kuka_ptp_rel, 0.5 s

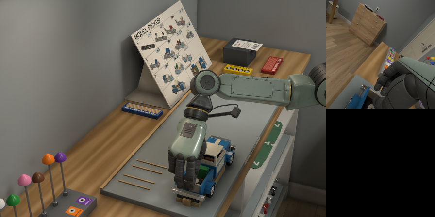R joints -39 15 85 37 -79 -61, 406 442 83, -2 9 -100, -18 98 9, 12, tips 20 41 147, 31 73 149, 8 72 149, -13 50 73. Torso joints 771. Camera -189 1366 937, 51 -70 -50, -81 -59 -2

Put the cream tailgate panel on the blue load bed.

PTP_REL {A1 0.00, A2 0.50, A3 5.11, A4 -0.55, A5 -4.51, A6 3.39}
GRIP(13.4)
SET_thumb({thumb_x 0.0, thumb_y 2.9, thumb_z 0.6})
SET_index({index_x -0.1, index_y -0.6, index_z 1.1})
SET_ring({ring_x 0.0, ring_y -1.7, ring_z 3.8})
